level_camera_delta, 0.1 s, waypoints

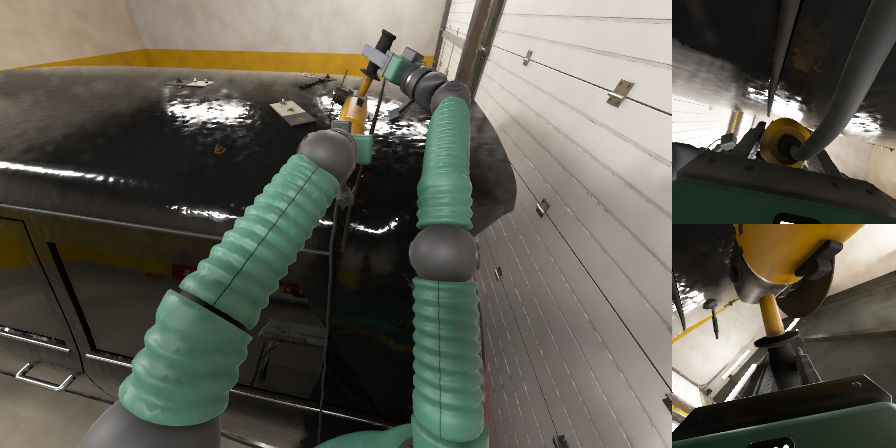R 93 83 742, -49 -21 84, -77 -36 -54, 35. L 26 222 541, 15 30 94, -99 1 15, 62. Base. Head -29 40. Camera 1977, 0 65 76, 100 0 0

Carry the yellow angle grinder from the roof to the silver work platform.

R501495495500500501490 L499497494501500501490 B500500500 E498501
